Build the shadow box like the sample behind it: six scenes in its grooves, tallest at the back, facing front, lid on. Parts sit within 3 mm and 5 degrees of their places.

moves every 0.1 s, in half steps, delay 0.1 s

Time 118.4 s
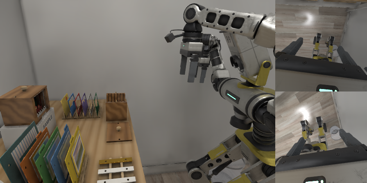C518 R589554468500600500503500600110e627505529 L548534396500600500503500600110e599499349

hold
R500496500 L500496500
R500484500e500484500 L500484500e500484500
R500468500e500466500 L500468500e500466500
R500454500e500456500 L500454500e500456500
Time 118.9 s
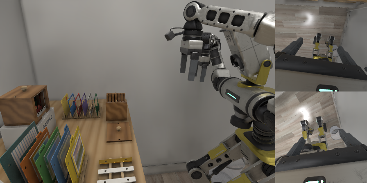C518 R589550468500600500503500600110e627502529 L548530396500600500503500600110e599495349

R500448500e501456498 L500446500e500456503
R500452500e501458498 L500452500e499458502
R500458500e500458500 L500458500e500460500
R500460500e500458500 L500460500e500458500
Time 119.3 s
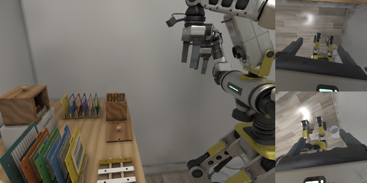C518 R589541468500600500503500600110e627495529 L548521396500600500503500600110e599488349

R500458500e500458500 L500458500e500458500
R500460500e500458500 L500460500e500458500
R500464500e499460502 L500464500e501460498
R500474500e498462503 L500474500e501462496
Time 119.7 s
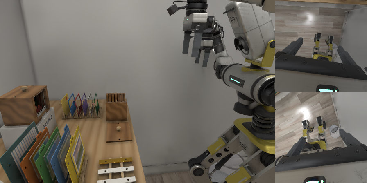C518 R589531468500600500503500600110e627483529 L548511396500600500503500600110e599477349

R500488500e499478502 L500488500e501478496
hold
hold
hold
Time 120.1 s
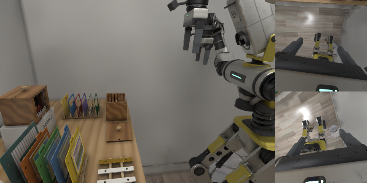C518 R589529468500600500503500600110e627481529 L548509396500600500503500600110e599474348

hold
hold
B503500505
B509500515
B517500527
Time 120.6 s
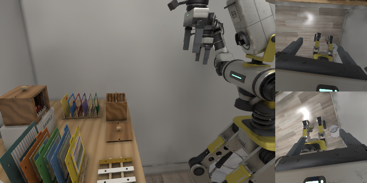C518 R587529467500600500501500600110e623481529 L548509394500600500501500600110e599474348

R497500498 B524501538
B529502548
L500500497 B534502557
B539502565
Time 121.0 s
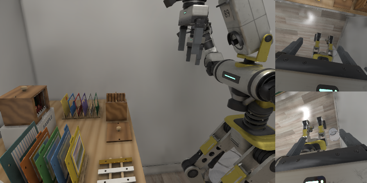C518 R569529457500600500487500599110e596480524 L541509380500600500487500599110e598474341

B543502570
B545503574
L500500497 B546504576
B546504577
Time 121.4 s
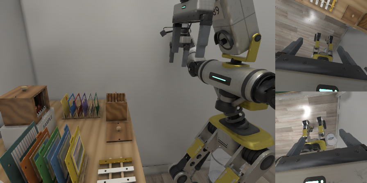C518 R547529441500600500468500595110e566480514 L534509360500600500468500595110e598474334

L501500498 B546503576
B544503573
B541503568
B536502561
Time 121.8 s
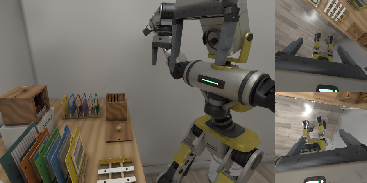C518 R524529414500600500445500583110e520480486 L532509332500600500445500584110e601474322

B531501553
B526501543
B520501533
L499500502 B514500522
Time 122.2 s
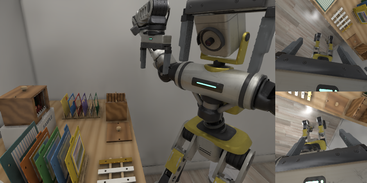C518 R515529397500600500434500575110e501480468 L535509316500600500434500575110e604474316

B506500511
hold
hold
hold
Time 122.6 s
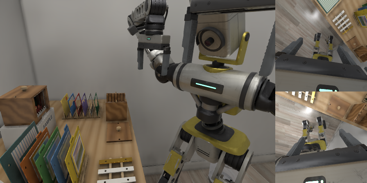C518 R515529395500600500432500574110e499480465 L535509315500600500433500574110e604474316

hold
hold
hold
R490504503500508500460
R481510506500518500460
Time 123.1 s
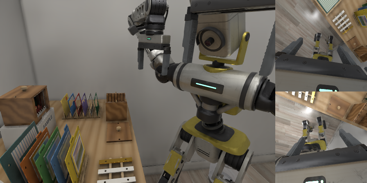C518 R515529395500600500433500574110e499480465 L535509315500600500433500574110e604474316

R473514509500526500460
R466518512500532500478
R462520514500534500500
R461520515500536500500
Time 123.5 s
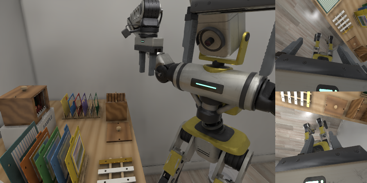C518 R508533397500600500450500587048e498484469 L535509315500600500433500574110e604474316

R460522517500536500500
R461522518500536500500
R461522518500536500500
R460522520500536503500
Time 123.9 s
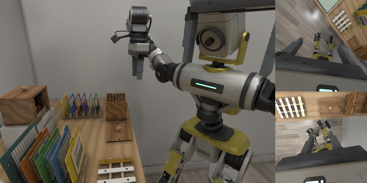C518 R499537401501600500476500597048e496488473 L535509315500600500433500574110e604474316

R460522523500536503500
R460522523500536500500
R459524524500534500500
R459524527500534500500
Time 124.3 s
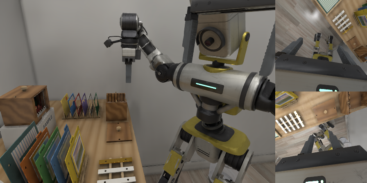C518 R490543406500600500503500600048e495493478 L535509315500600500433500574110e605474316

R461526528502536501500
R460526530502536501500
R459526531500536500500
R459524531500536500500
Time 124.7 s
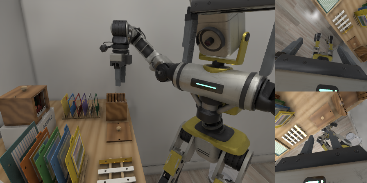C518 R481548412500600500530500595048e493501484 L535509315500600500433500574110e605474316

R459526534502536501500
R459526537502536501500
R458528539500536500500e502540524
R460528540500536500500
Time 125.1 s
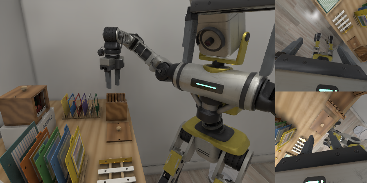C518 R472554420500600500555500583048e493510489 L535509315500600500433500574110e604474316

R460528543502536501500
R459528544502534501500
R458530549502534501500
R459530551500536500500
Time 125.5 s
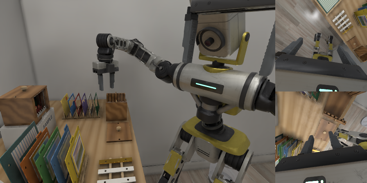C518 R464560428500600500573500568048e495515493 L535509315500600500433500574110e604474316

R459530554500536500500
R458530559502536501500
R459532564502536501500
R458534569500536500500
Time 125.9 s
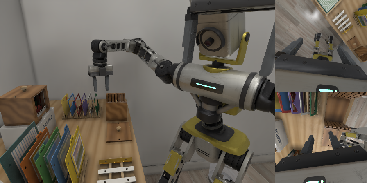C518 R454567442500600500591500542048e502511496 L535509315500600500433500574110e604474316

R458532576500534500500
R461530578502528501500
R472524567502520501500
R484514548502512501500
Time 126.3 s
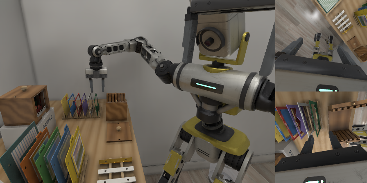C518 R445574458501600500598500520048e505510497 L535509315500600500433500574110e604474316

R492506524
R497502508
hold
hold
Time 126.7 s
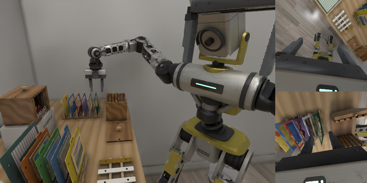C518 R444576463500600500599500517048e506510498 L535509315500600500433500574110e604474316

R504520501
R508540503
R506546502
R503540500
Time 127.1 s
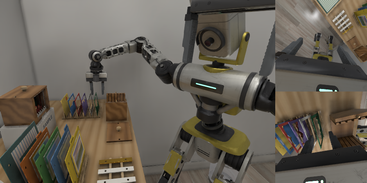C518 R445582463500600500599500517048e506511498 L535509315500600500433500574110e604474316

R500524500
R500508500
hold
hold
R500500500499500502460
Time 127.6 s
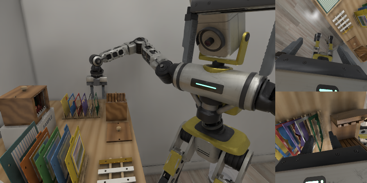C518 R445586463500600500599500517048e505511498 L535509315500600500433500574110e604474316

R500500500499500502460
R500500500498500499469
hold
hold
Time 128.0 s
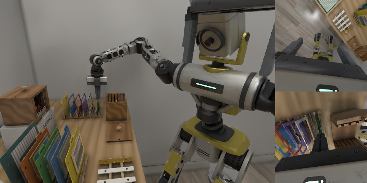C518 R445585463500600500599500517001e505511498 L535509315500600500433500574110e604474316

hold
R500490500500500500500
R500470500
R503444500
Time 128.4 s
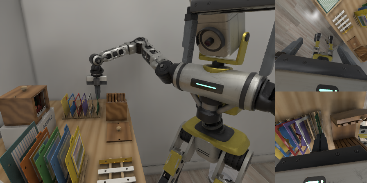C518 R445583463500600500599500517001e506510498 L535509315500600500433500574110e604474316

R506424499
R516414499
R531412496
R552424491
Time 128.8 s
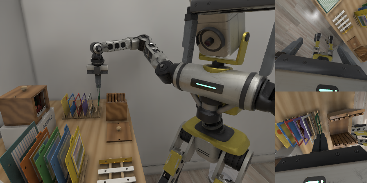C518 R448565463500600500599500517001e512506498 L535509315500600500433500574110e604474316

R571442489500502500500
R581464489
R584484488e564506518
R576500490e552524521
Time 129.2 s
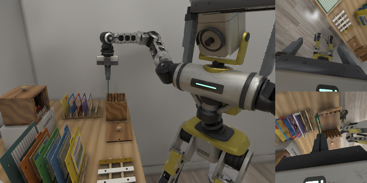C518 R463556461499600500599501516001e522502499 L535509315500600500433500574110e604474316

R556506492e534526518
R534506495e518522513
R512504497
hold
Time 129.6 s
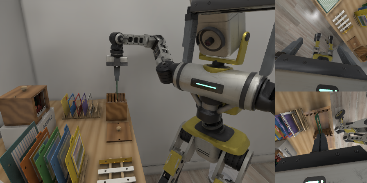C518 R474557459499600500599501516001e531507503 L535509315500600500433500574110e604474316

hold
R500500500
R502508501
R503522502500502500500
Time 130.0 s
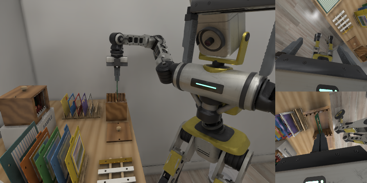C518 R474558459500600500599500516001e531507504 L535509315500600500433500574110e604474316

R503532502
R502536501
R502548501
R500570500
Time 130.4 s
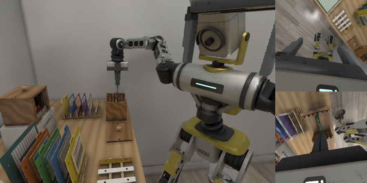C518 R474566460500600500599500515001e531509504 L535509315500600500433500574110e604474316

R500580500
R500580500
R500568500
R501546498
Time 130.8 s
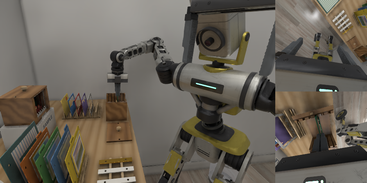C518 R474582460500600500599500515001e529510505 L535509315500600500433500574110e604474316

R500524500
hold
hold
R500500500
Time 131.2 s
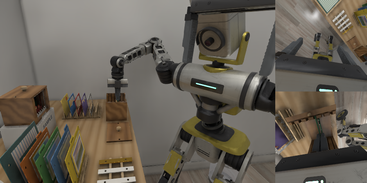C518 R474586460500600500599500515001e527511504 L535509315500600500433500574110e604474316

hold
R500500500500500500510
R500500500501500498509
hold
hold
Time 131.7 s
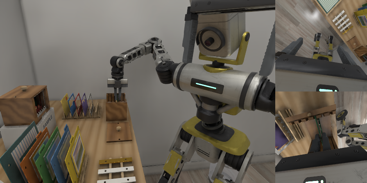C518 R474586460500600500599500515010e526510504 L535509315500600500433500574110e604474316

R500488500
R500470500
R492454501
R474448501
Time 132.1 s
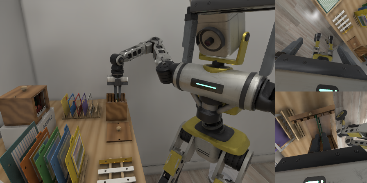C518 R474582460500600500599500515010e527510504 L535509315500600500433500574110e604474316

R450454503
R426466505
R412480506500498500500
R405494506
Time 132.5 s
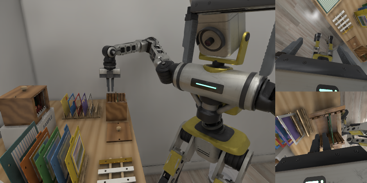C518 R461573460500600500599500515010e521510503 L535509315500600500433500574110e604474316

R408506506
R414516505
R428520506
R446518505
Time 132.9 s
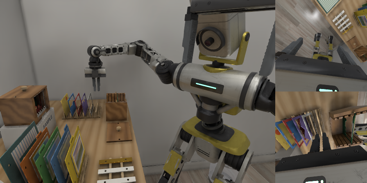C518 R440575462501600500599499516010e502518499 L535509315500600500433500574110e605474316

R469512501
R489506502
hold
R500500500500498500500
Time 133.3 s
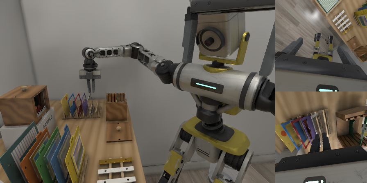C518 R436577462500600500599500516010e499520497 L535509315500600500433500574110e604474316

hold
R500500500500500500500
R500500500500500500538
hold
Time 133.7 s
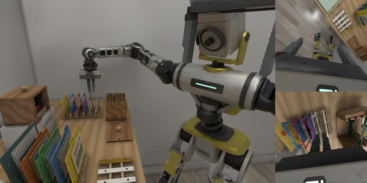C518 R436577462500600500599500516010e499520497 L535509315500600500433500574110e604474316

R500500500
hold
R500510500
R500526500
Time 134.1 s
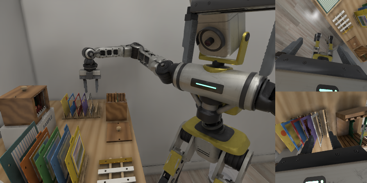C518 R436577462500600500599500516048e499520497 L535509315500600500433500574110e604474316

R498538499
R498540499
R500530500
R500514500
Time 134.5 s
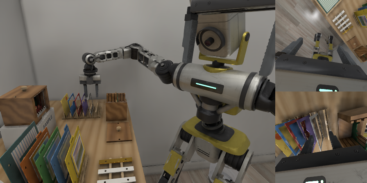C518 R436585462501600500599499517048e498520497 L535509315500600500433500574110e604474316

hold
hold
R499500502500500500460
R499500502500500500460
R500500500500500500460
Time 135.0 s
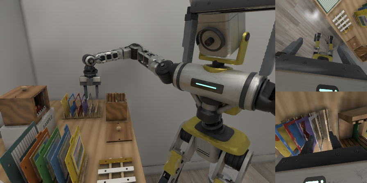C518 R436585462501600500599499517040e498521497 L535509315500600500433500574110e604474316

hold
R500496500
R500478500e503502502
R503454500e506502505
